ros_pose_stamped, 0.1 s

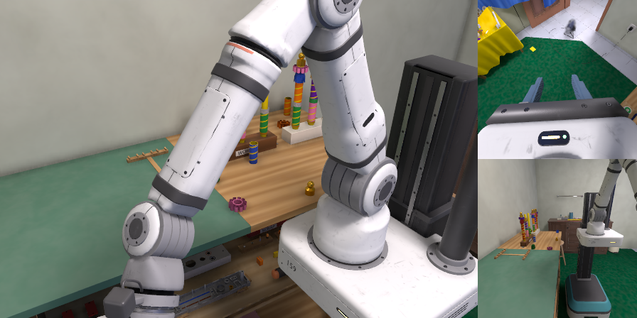R 592 168 1038, 46 54 -71, 76 -64 0, 57. Base. Camera 645 448 1547, -49 -71 -50, -83 56 1
pose: {position: {x: 0.5920, y: 0.1680, z: 1.0382}, orientation: {x: -0.838, y: -0.390, z: -0.347, w: 0.160}}
gripper: {position: 0.0565}
base: {forward: 0.0000, left: 0.0000, turn_left: 0.000}

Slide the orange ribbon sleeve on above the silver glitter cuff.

pose: {position: {x: 0.5919, y: 0.1670, z: 1.0385}, orientation: {x: -0.838, y: -0.388, z: -0.348, w: 0.160}}
base: {forward: -0.0058, left: 0.0008, turn_left: -0.009}
